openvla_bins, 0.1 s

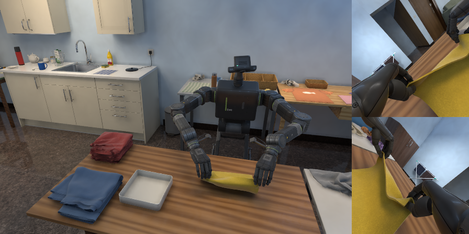R 150 287 1138, 16 98 7, 34 1 -94, 0, tips 18 45 122, 21 60 126, 4 55 124, -12 53 122, -27 55 109. L 376 300 1068, -21 97 11, 55 2 84, 0, tips 18 -41 123, 20 -57 124, 4 -47 125, -13 -47 122, -27 -49 109. Base. Camera 843, -2 -91 -42

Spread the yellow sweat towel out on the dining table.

128 127 132 126 126 127 0 128 128 128 128 128 128 128 128 128 128 128 128 128 128 128 129 125 134 127 125 127 1 128 128 128 128 128 128 128 128 128 128 128 128 128 128 128 128 128 128
